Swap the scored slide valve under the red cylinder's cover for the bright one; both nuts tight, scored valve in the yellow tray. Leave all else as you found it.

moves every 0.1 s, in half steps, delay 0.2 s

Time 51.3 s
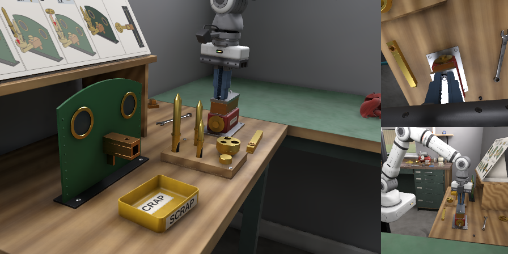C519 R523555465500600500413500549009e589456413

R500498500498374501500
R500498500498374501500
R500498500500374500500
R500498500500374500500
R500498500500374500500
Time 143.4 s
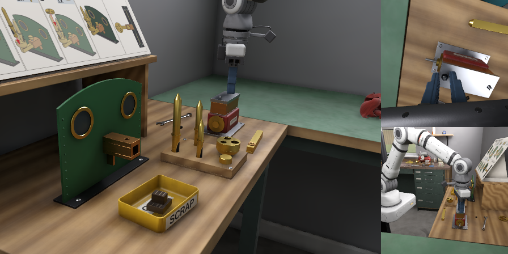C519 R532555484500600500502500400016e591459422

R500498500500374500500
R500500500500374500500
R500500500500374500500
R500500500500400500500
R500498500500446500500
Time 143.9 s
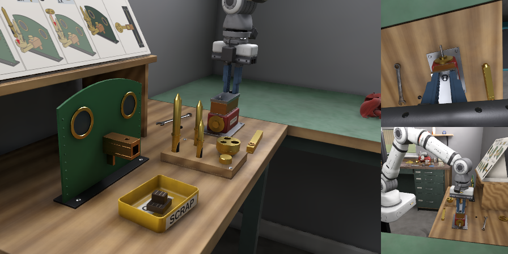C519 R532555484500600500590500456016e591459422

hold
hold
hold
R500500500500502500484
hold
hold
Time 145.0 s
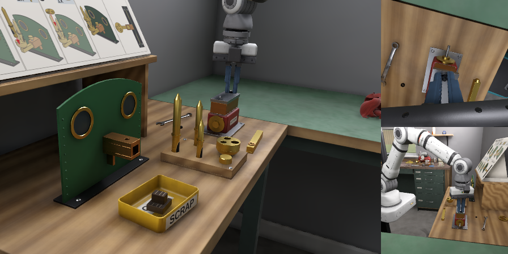C519 R532555484500600500599500487009e591459422

R499500498498620501500
R499500498500620500500
R499500498500620500500
R499500498498620499500
R499500498498620501500
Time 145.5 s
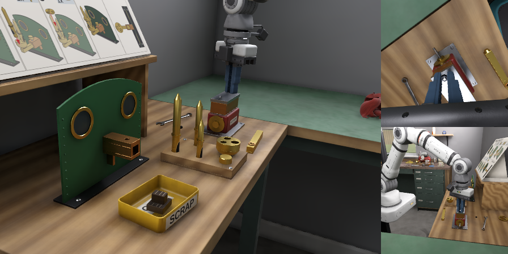C519 R532555484499600500552501415009e592459422

R498500501500620500500
R498500501500620500500
R498500501500618500500
R498500501500618500500
R498500501500618500500
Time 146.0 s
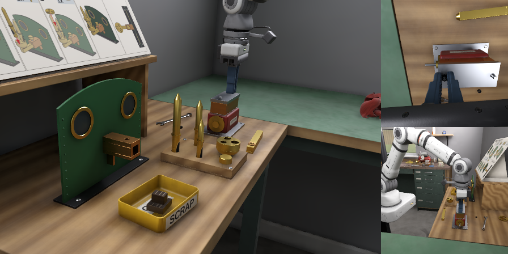C519 R532555483500600500453500412009e591459422

R500500500500620500500
R500500500500620500500
R500500500500620500500
R500500500500618500500
R500500500500616500500
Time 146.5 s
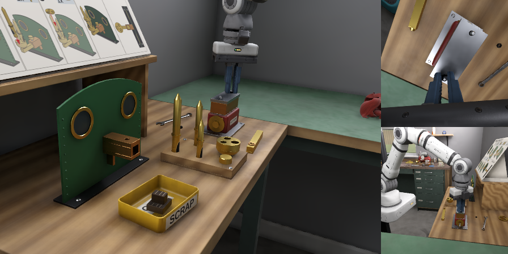C519 R532555483500600500400500495009e591459422

R500500500500608500500
R500500500500596500500
R500500500500590500500
R500500500500582500500
R500500500500556500500
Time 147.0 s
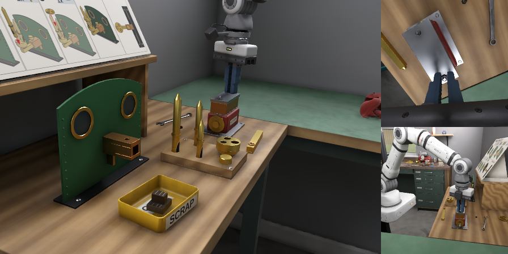C519 R532555483500600500438500579009e591459422

hold
hold
hold
R502500499500500500510
R502500499500500500509
hold
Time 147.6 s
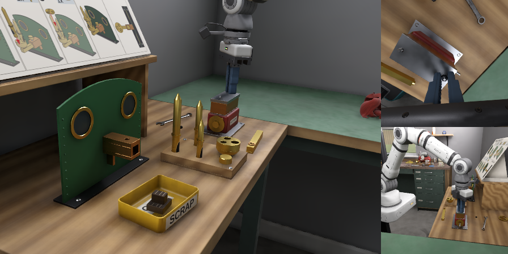C519 R532555483500600500473500596010e591459422

hold
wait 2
R500496500
R500486500
R496470499500484500500
R488454495500454500500
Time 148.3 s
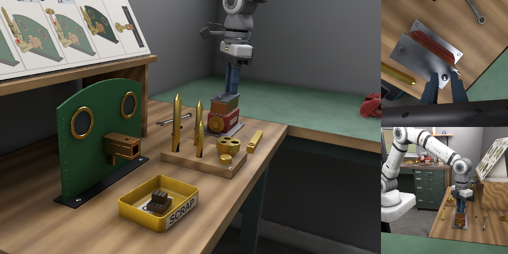C519 R532555483500600500473500596019e592459422

R473454491500424500500
R456470484500408500500
R446488480500400500500
R446498480500398500500
R449504483501396502500
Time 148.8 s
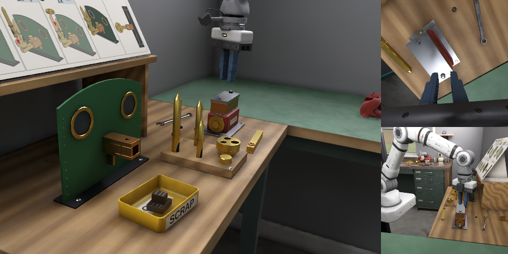C519 R527546482500600500434500575019e591459420

R454510484501396502500
R458518485500396500500
R461522486500396500500
R463528488500396500500
R468532489500398500500
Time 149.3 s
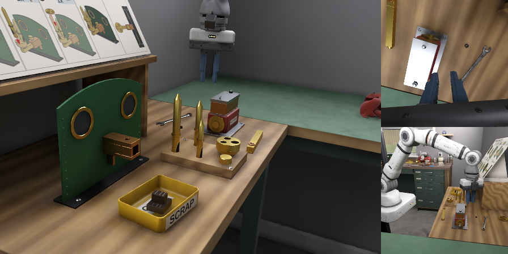C519 R514548477500600500400500495019e584463420

R469538488500398500500
R468540489501396502500
R468546489500398500500
R469552488500400500500
R470554490500410500500
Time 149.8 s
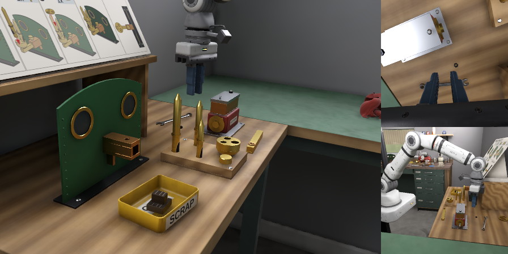C519 R506557474500600500442500419019e577468421

R474548491501428502500
R482534495501452502500
R493518496
R498504499500494500500
hold
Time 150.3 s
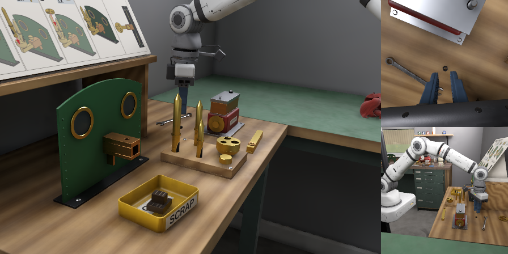C519 R499569472500600500507500400019e570475422

hold
R500518500500496500500
R502536499500490500500
R500544500500490500500
R500536500500492500500
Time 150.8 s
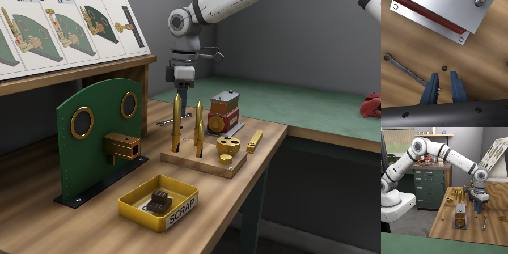C519 R499570472500600500510500401019e570476422

R500524500
R502514499
R500506500
R500502500
hold
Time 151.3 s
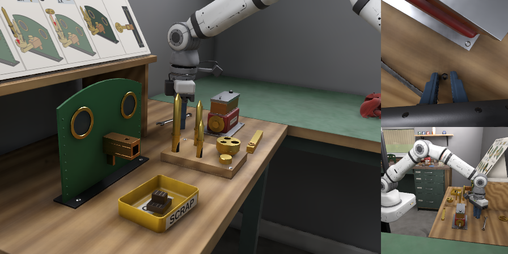C519 R499578472500600500516500401019e568479424

hold
hold
R500500500500500500481
hold
hold
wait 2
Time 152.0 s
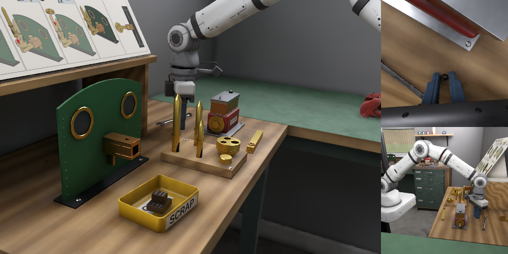C519 R499579472500600500516500401011e568479424

hold
R502496499
R502488499
R502468499500488500500
R504442499500466500500
R512418497500438500500
R523406493500412500500
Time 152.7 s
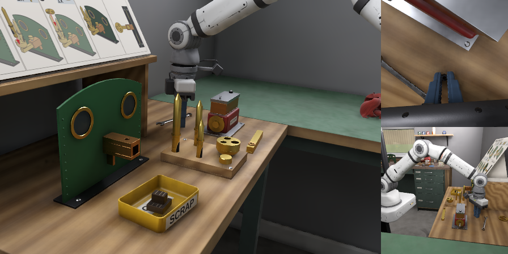C519 R499576472500600500519500402009e569478423

R533406491500394500500
R538412489500386500500
R548426486499386498500
R563444482499386498500
R573468479500396500500
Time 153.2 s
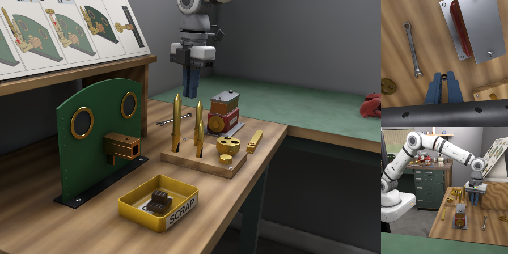C519 R505555470500600500581500441009e577467418

R575492478500412500500
R560514483500434500500
R537530490499456498500
R516528498499474498500
R504518499
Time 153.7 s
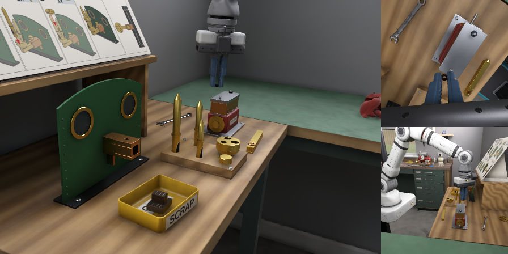C519 R521548465500600500598500519009e590455412

hold
hold
hold
R498504501
R500510500499500502500
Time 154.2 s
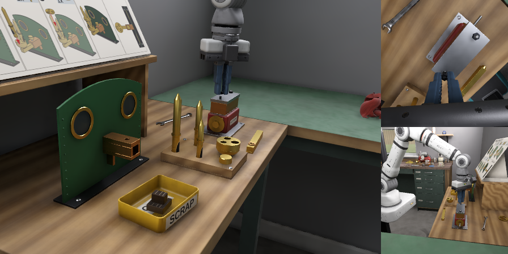C519 R523552465501600500595499530009e590455412

R500512500
R500510500
R500506500
R500504500
hold
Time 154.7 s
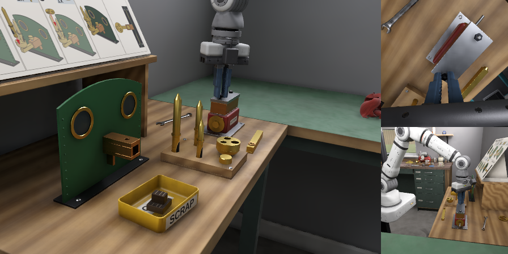C519 R523554465500600500595500530009e590456413

R498502501500508500500
R498502501502548499500
R498502501502592499500
R499502502500618500500
R499502502500624500500
R499502502500624500500
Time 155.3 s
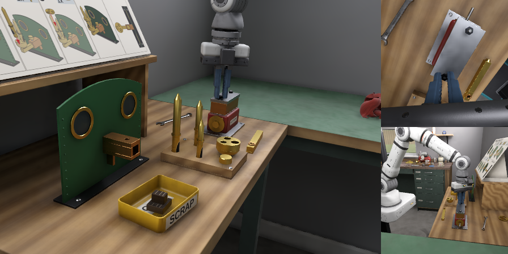C519 R523554465500600500600500500009e590456412

R501502502500624500500
R501502502500624500500
R501502502500622500500
R501502502499622498500
R501502502499624498500
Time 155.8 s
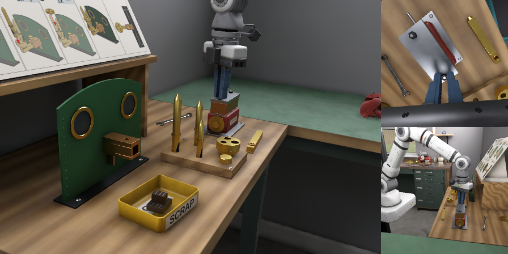C519 R523554465500600500549500413009e590456413

R501502502499624498500
R501502502502624499500
R501502502500622500500
R500502500500622500500
R500502500500622500500
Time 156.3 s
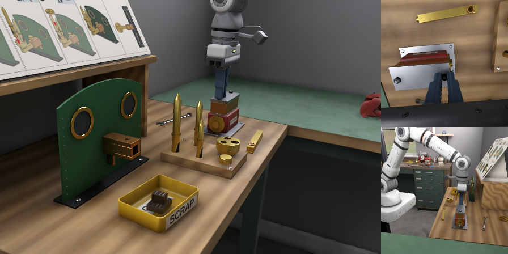C519 R523554465500600500448500415009e589456413

R500502500500622500500
R500502500500622500500
R500502500500622500500
R500502500500622500500
R498502501500624500500
